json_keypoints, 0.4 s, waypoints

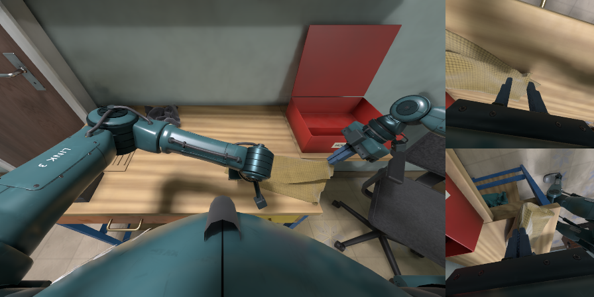R 416 -358 879, -1 42 -91, -100 -2 1, 2. L 392 -71 827, 43 1 -90, -1 100 0, 32. Base. Head 0 49. Camera 107 0 1288, 66 0 -75, 0 -100 0
{"right": {"points": [417.9, -409.1, 987.2, 427.5, -357.9, 878.5, 405.3, -358.3, 878.7]}, "left": {"points": [341.2, -72.5, 936.1, 391.9, -45.5, 827.6, 392.7, -97.1, 827.4]}, "base": [0.0, 0.0, 0.000], "head": [-0.001, 0.851]}

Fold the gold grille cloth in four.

{"right": {"points": [417.9, -408.9, 987.4, 426.5, -357.8, 878.7, 406.5, -358.1, 878.8]}, "left": {"points": [340.2, -75.9, 935.1, 391.0, -49.5, 826.5, 391.6, -101.1, 826.5]}, "base": [0.0, 0.1, 0.000]}
